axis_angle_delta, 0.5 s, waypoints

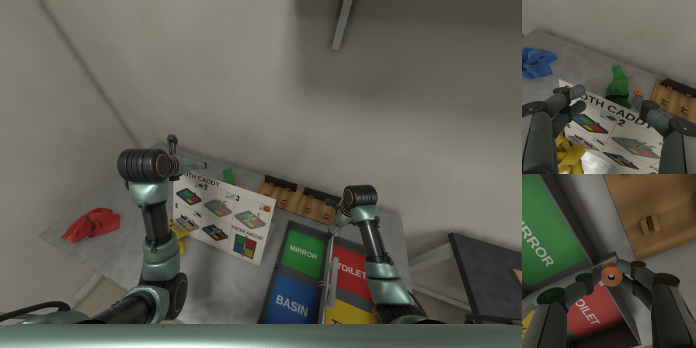R 432 -299 877, 1 0 -100, 72 -70 0, 17, tips 0 -17 145, 12 16 146, -12 19 146. L 545 239 1127, 69 0 -72, 0 -100 0, 59, tips 0 39 146, 12 -38 147, -12 -38 147. Base. Head 0 49. Camera 131 0 1555, 66 0 -75, 0 -100 0

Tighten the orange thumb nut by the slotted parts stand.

right position: 0.0 -0.1 0.0; rotation: -0.05 0.00 -1.00 9.3; gripper: 0.1; thumb: 0.0 2.7 -1.4; index: 0.0 -1.9 -0.9; middle: 0.0 -2.1 -0.9
left position: 0.0 0.0 0.0; rotation: 0.92 0.39 -0.03 0.1; gripper: 6.0; thumb: 0.0 0.0 0.0; index: 0.0 0.0 0.0; middle: 0.0 0.0 0.0
base: 0.0 0.0 0.0
